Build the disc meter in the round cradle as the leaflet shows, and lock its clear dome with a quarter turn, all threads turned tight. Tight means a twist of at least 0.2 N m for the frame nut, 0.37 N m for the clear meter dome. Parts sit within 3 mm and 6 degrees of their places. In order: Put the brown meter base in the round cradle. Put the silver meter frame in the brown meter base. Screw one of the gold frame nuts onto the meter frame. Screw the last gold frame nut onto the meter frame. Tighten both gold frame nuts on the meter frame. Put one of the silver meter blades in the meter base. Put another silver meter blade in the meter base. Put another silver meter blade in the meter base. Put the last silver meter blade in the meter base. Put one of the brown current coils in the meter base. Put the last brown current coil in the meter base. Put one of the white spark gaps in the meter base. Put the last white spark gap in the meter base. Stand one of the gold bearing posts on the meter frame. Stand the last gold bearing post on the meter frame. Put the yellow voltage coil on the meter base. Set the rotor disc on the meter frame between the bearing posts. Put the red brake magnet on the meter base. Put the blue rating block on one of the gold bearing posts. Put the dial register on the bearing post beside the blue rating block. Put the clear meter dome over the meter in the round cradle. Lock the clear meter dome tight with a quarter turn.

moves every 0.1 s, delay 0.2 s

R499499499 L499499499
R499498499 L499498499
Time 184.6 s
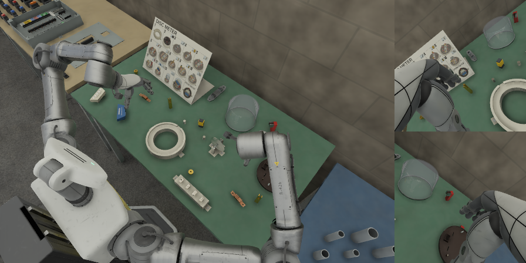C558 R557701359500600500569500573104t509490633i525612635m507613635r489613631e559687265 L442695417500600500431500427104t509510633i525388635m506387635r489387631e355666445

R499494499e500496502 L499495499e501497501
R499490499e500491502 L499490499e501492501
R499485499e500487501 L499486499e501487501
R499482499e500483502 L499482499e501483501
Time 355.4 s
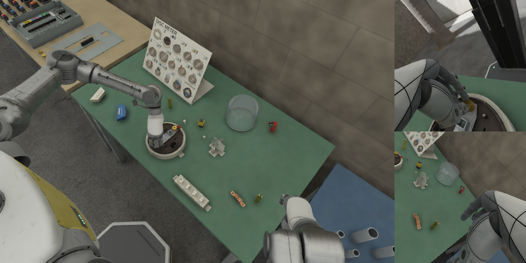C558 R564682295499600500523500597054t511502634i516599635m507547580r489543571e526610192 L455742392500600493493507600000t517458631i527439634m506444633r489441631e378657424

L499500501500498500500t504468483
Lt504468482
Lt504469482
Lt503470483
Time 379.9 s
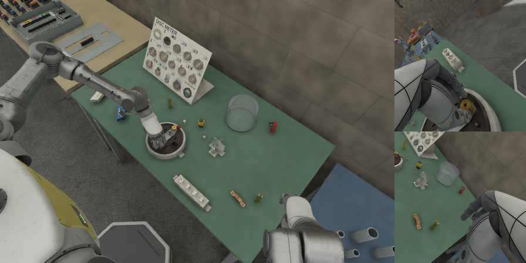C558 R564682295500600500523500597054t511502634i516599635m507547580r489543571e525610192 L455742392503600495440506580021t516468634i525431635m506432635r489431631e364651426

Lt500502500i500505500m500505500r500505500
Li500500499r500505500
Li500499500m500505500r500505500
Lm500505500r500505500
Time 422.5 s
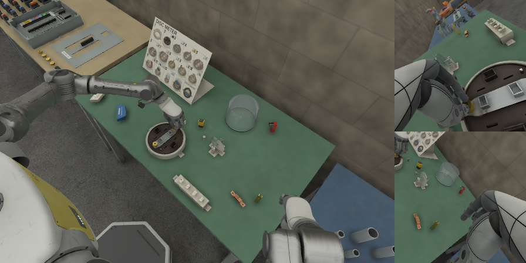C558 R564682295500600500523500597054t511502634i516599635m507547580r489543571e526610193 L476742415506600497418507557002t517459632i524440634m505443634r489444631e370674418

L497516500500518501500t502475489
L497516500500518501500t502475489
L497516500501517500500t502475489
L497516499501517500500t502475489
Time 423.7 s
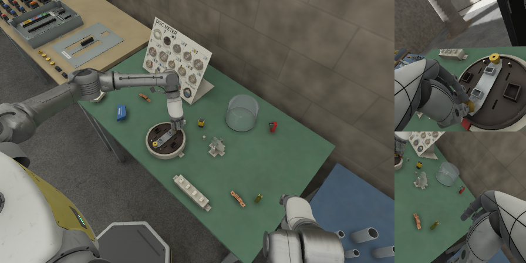C558 R564682295500600500523500597054t511502634i516599635m507547580r489543571e526610192 L477742414502600493480507598001t517459632i525440634m505444634r489444631e395671415

L496516501501517500500t502476489
L496516501501516500500t502476489
L496516501501511500500t502476489
Lt502476489
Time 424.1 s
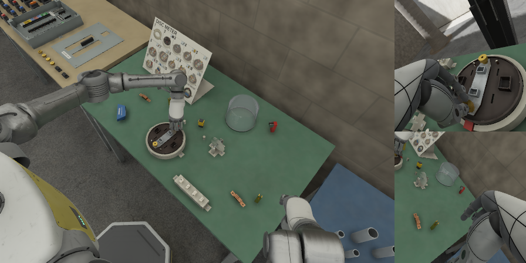C558 R564682294500600500523500597054t511502634i516599635m507547580r489543571e526610192 L477742414500600493504507600001t517459632i525440634m505444634r489444631e405669412

Lt502476489
Lt502476489
L496516501501501500500t502476489
L496516501501506500500t502476489
L496517501501512500500t502476489
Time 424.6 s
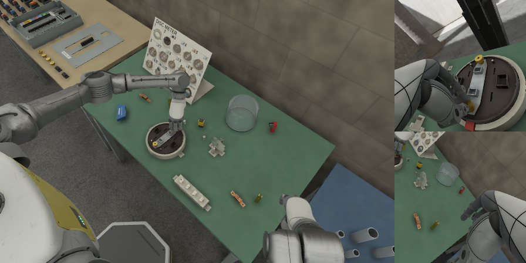C558 R564682295500600500523500597054t511502634i516599635m507547580r489543571e526610192 L477742414499600493511507599001t517459632i525439634m505444634r489444631e408669410

L496517501501515500500t502476489
L496518501501515499500t502476489m501505497
L496518502501515499500t502476489
L496518502501515500500t502476489
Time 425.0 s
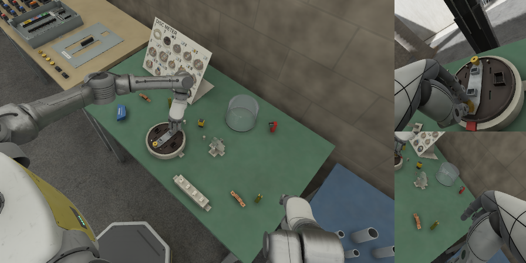C558 R564682294500600500523500597054t511502634i516599635m507547580r489543571e526610192 L477742414498600493524507597000t517459632i525439634m505445634r489444631e413668408

L495518502501515500500t502477489
L495518502501514499500t502477489
L495518502500515499500t502477490
L495518503500514499500t502477490
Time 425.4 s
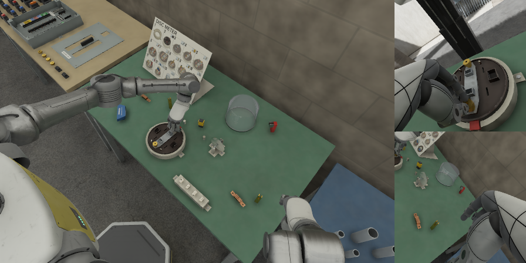C558 R564682294500600500523500597054t511502634i516599635m507547580r489543571e526610192 L477742414497600494544507590000t517458632i525439634m506446633r489444631e420667404

L495518503501509499500t502477490
Lt502477490
Lt502477489
Lt502477489
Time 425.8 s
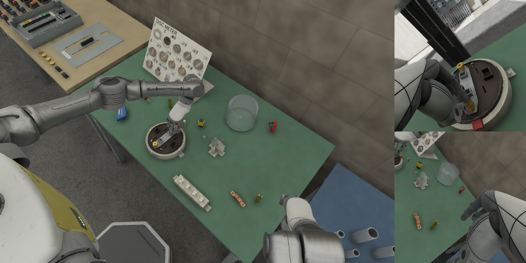C558 R564682294500600500523500597054t511502634i516599635m507547580r489543571e526610193 L477742414496600494558507581000t517457632i525438634m506446633r489444631e424667401

L495516503t502478490
L495510503t500486494i498510496m500498499r500496500e498501502
L495502503t499501500i500499500m500489502r500490500
L495500503t498512502i500491501m500485502r500489500
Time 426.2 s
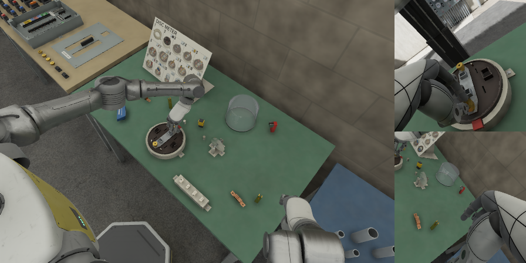C558 R564682294500600500523500597054t511502634i516599635m507547580r489543571e526610193 L477742414496600495558507581000t517457632i525438634m506446633r489444631e424667401

L495498501500499499500t497514503i501490501m500485503r500490500
L496497499500492500500i501490501m500487502r500492500
L497496498500484500500t499505501i501496501m500490502r500495500
L498496499501475499500t500501500i500500501m500498500
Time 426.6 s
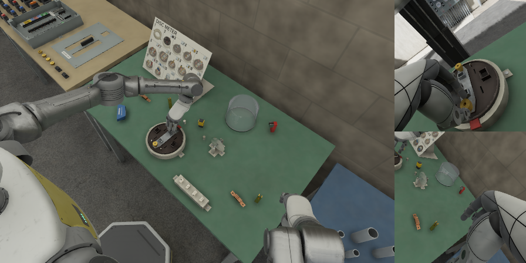C558 R565682296500600500523500597054t511502634i516599635m507547580r489543571e525610192 L476742415496600494557507582022t515468634i525430635m506431635r489431631e420666404

L498498500500470499500i500501500m500502500
L497500501499467500500e468505514
L497500500499465500500
L498499500500465499500
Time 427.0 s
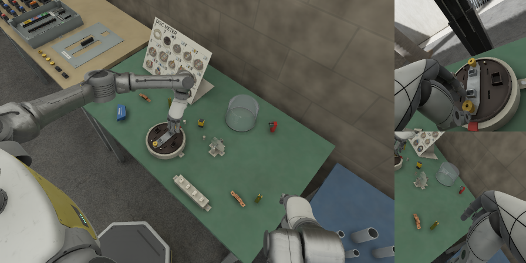C558 R564682295500600500523500597054t511502634i516599635m507547580r489543571e525609192 L476741415498600494522506597027t515470634i525428636m506427635r489428631e411667410

L497499500500465499500
L497500500500466499500e459506510
L498500500500467499500
L498500500499468498500
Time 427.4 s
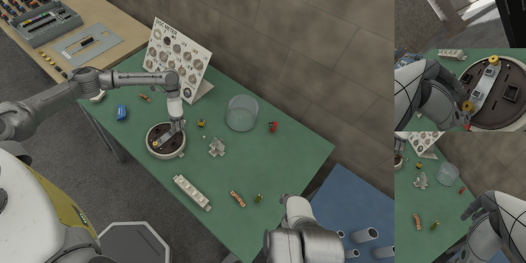C558 R564682295499600500523500597054t511502634i516599635m507547580r489543571e525609192 L476741415501600495471505596027t515471634i525428635m506428635r489427631e394670416

L498500500499470498500
L498500500500474499500
L498500500500479499500e481500502
L498500499500488499500
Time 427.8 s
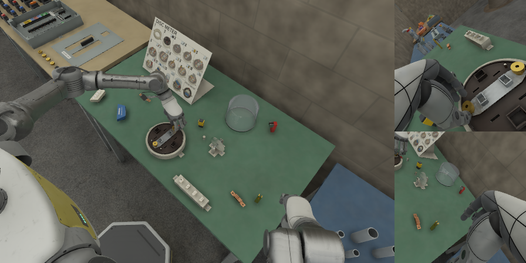C558 R564682295499600500523500597054t511502634i516599635m507547580r489543571e525609192 L476741415504600496432506573027t515471634i525428635m506428635r489427631e378672419

hold
hold
hold
hold
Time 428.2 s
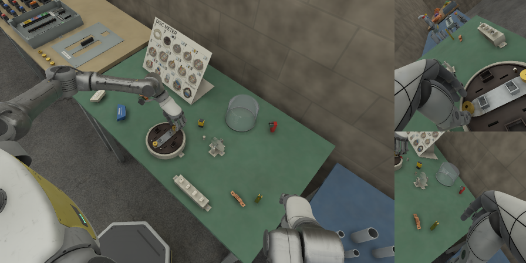C558 R564682295500600500523500597054t511502634i516599635m507547580r489543571e525609192 L476741415505600496422506562027t515471634i525428635m506428635r489427631e372671420

hold
L498501500
L498503500
L499503500
L499502500
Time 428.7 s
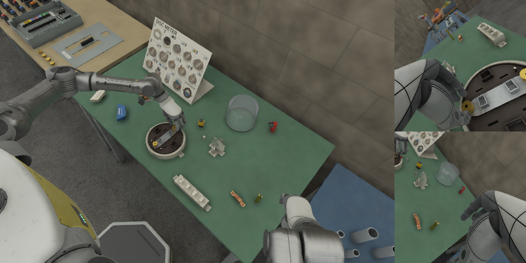C558 R564682295500600500523500597054t511502634i516599635m507547580r489543571e525609192 L476741415505600496422506562027t515471634i525428635m506428635r489427631e372672419

hold
hold
Lt500498500i500502500m500502500r500502500
Lt501495500i500505500m500505500r500505500
Li500505500m500505500r500505500
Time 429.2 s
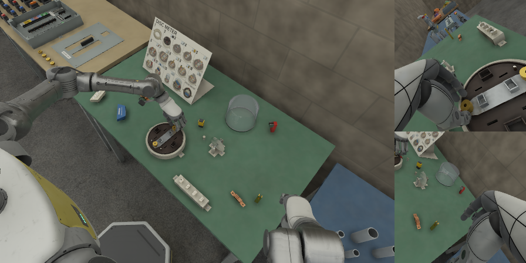C558 R564682295500600500523500597054t511502634i516599635m507547580r489543571e525609192 L476742415505600496422506562027t515470634i525428635m506428635r489428631e372672419

L499500500t501496500i500505500m500505500r500505500
Lt501496500i500505500m500505500r500505500
Lt500501500i500505500m500505500r500505500
Li500501500m500505500r500505500
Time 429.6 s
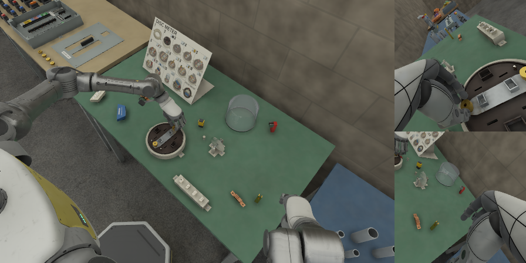C558 R564682295500600500523500597054t511502634i516599635m507547580r489543571e525609192 L476742415505600496422506562016t516466634i525434636m506434635r489434631e372672419

Lm500505500r500505500
Lm500505500r500505500
Lm500506500r500505500
Lt502483495i498510497m500505497r500503500
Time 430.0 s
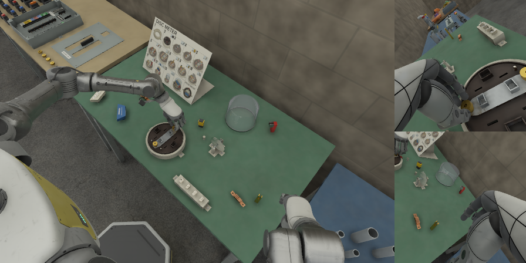C558 R564682295500600500523500597054t511502634i516599635m507547580r489543571e525609192 L476742415505600496422506562014t516467634i525435636m506439636r489440632e372672419

Lt504467487i497518493m500508495
Lt505460481i497522490m499512492
Lt504465481
Lt504465481i495520490
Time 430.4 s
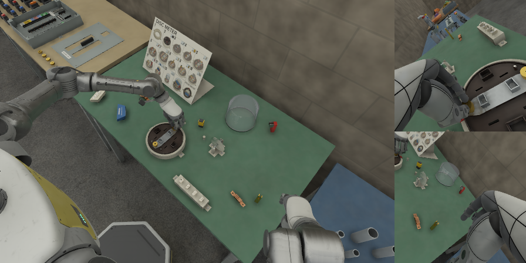C558 R564682295500600500523500597054t511502634i516599635m507547580r489543571e525609192 L476742415505600496422506562003t517460633i524440634m507441636r489444632e372672419

Lt504467481i490515492
Lt504467482
Lt504469482i493521490
Lt501480489i498525489m500505499r500501500
